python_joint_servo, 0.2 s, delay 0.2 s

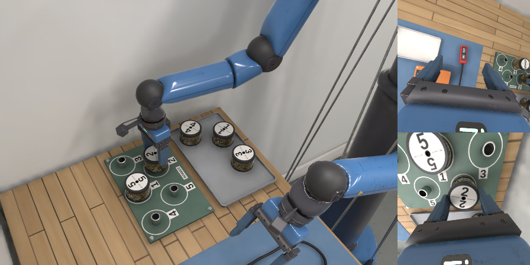R joints 6 17 72 0 -89 165, 532 -263 877, 0 0 -100, 16 -99 0, 69. L joints -6 -9 117 0 -73 -167, 502 173 998, 58 -6 -81, 9 -99 14, 94. Torso joints 817. Base. Camera 811 471 1792, -34 -59 -73, -88 47 3
right.servo_j([0.105, 0.289, 1.261, 0.001, -1.554, 2.876])
right.gripper.move(0.069)
left.servo_j([-0.098, -0.152, 2.040, 0.004, -1.269, -2.907])
left.gripper.move(0.094)
torso.move(0.817)
base.move(0.000, 0.000, 0.000)

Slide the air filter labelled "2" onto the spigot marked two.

right.servo_j([0.104, 0.294, 1.221, 0.001, -1.518, 2.876])
right.gripper.move(0.059)
